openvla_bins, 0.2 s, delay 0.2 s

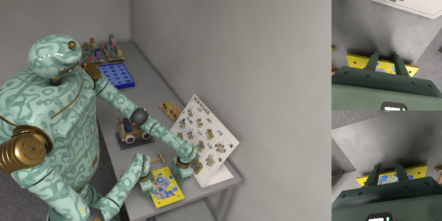R -92 380 1138, 6 77 63, -39 -57 73, 42. L 59 348 1199, -17 82 54, 39 56 -73, 42. Base. Camera 1008, 6 -80 -59

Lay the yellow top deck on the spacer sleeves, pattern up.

128 128 129 128 128 128 98 128 128 128 128 128 128 97 128 128 128
